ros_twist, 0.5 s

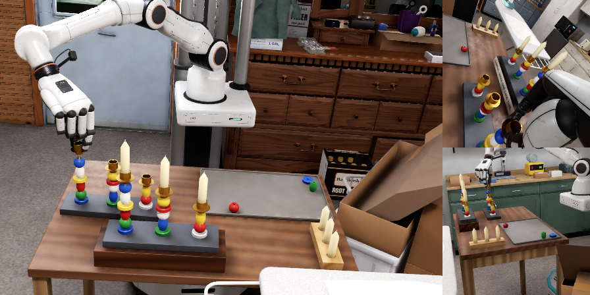R 627 -407 215, 1 5 -100, 71 70 4, 9, tips 20 46 176, 22 88 178, 9 64 89, -15 61 79, -31 60 72. Camera 1935 -219 874, -88 14 -45, 12 99 8

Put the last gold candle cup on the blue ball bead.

twist: {linear: {x: -0.002, y: 0.001, z: -0.020}, angular: {x: 0.02, y: 0.01, z: 0.00}}
gripper: {position: 0.000}
thumb: {thumb_x: 0.000, thumb_y: 0.000, thumb_z: 0.000}
index: {index_x: 0.000, index_y: 0.000, index_z: 0.000}
middle: {middle_x: 0.000, middle_y: 0.000, middle_z: 0.000}
ring: {ring_x: 0.000, ring_y: 0.000, ring_z: 0.000}
little: {little_x: 0.000, little_y: 0.000, little_z: 0.000}
